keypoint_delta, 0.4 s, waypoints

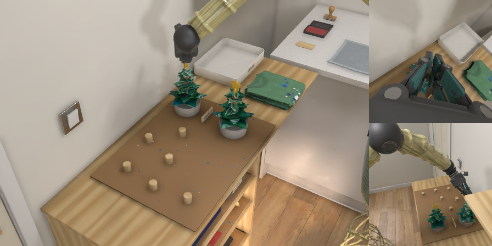R -24 881 1413, -4 72 70, 100 0 6, 5. Camera 1151, -2 65 76, 100 3 0

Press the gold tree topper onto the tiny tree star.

R505512512495501498485501499
